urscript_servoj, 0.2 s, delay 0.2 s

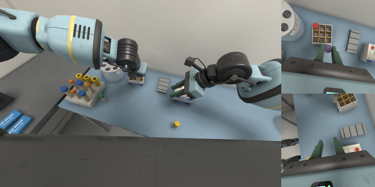R joints 90 58 -64 128 -96 67 -8, 435 -144 138, 17 53 -83, 96 -28 2, 35. L joints 133 19 -113 105 -109 61 78, 550 26 130, 46 -13 -88, -27 -96 0, 23. Torso joints 405. Base. Head 2 57. Camera 184 2 497, 55 1 -84, 3 -100 0
servoj([1.5682, 1.0048, -1.1094, 2.2285, -1.6692, 1.1735, -0.1481]) # right
rq_move(174) # right
servoj([2.3147, 0.3334, -1.9667, 1.8286, -1.9092, 1.0562, 1.3578]) # left
rq_move(202) # left
set_torso([0.405])
set_base([0.000, 0.000, 0.0000])
set_head([0.0262, 0.9909])

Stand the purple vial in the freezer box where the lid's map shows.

servoj([1.4696, 1.1740, -1.1327, 2.4544, -1.6034, 1.1792, -0.3591]) # right
servoj([2.2879, 0.2273, -1.9602, 1.6406, -1.8769, 1.1097, 1.4343]) # left
rq_move(207) # left
set_base([0.000, 0.000, 0.0002])
